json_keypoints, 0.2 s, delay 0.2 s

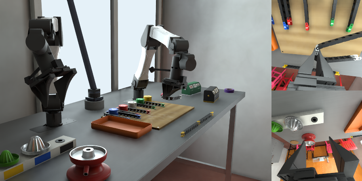R 262 -448 154, 48 7 -87, -16 99 -1, 75. L 351 117 83, -7 -11 -99, 8 99 -12, 9. Camera 1040 -1027 388, -59 78 -20, 80 60 1
{"right": {"points": [204.2, -456.1, 258.4, 269.5, -494.8, 154.0, 254.5, -400.9, 153.2]}, "left": {"points": [360.4, 130.3, 202.0, 352.6, 131.1, 81.4, 350.2, 102.1, 84.9]}}

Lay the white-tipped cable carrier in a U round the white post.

{"left": {"points": [288.7, 116.2, 200.9, 275.9, 114.7, 81.2, 262.1, 100.7, 84.5]}}
